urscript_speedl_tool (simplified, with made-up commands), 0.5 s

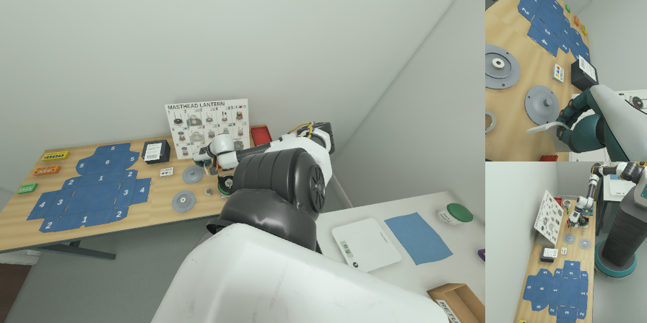R -184 638 446, -3 98 21, -99 -6 14, 0, tips 15 39 124, 23 53 125, 7 53 125, -11 43 56, -22 42 51. Base. Head -69 54. Camera 1553, 0 81 59, 100 0 0

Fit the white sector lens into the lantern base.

speedl(in_tool([-0.052, -0.107, 0.012, 0.29, -0.10, 1.41]), a=5)
rq_move(254)
set_thumb([0.000, 0.000, 0.000])
set_index([0.000, 0.000, 0.000])
set_middle([0.000, 0.000, 0.000])
set_ring([0.000, 0.000, 0.000])
set_little([0.000, 0.000, 0.000])
set_base([0.000, 0.000, 0.000])
set_head([0.00, 0.00])
